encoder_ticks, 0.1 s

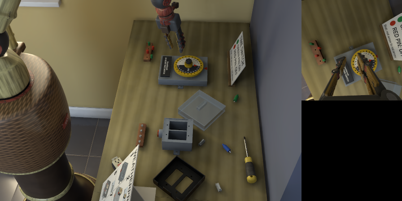R joints -41 38 33 73 -2 22 149, 575 468 984, 19 15 -97, 95 -29 14, 40. Torso joints 424. Base. Camera 699 -813 2055, -13 66 -74, 99 14 -5
1583,2485,2419,2873,2029,2297,3739,40,424,0,0,2048

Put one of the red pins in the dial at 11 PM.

1534,2463,2436,2899,2034,2256,3736,27,424,0,0,2048
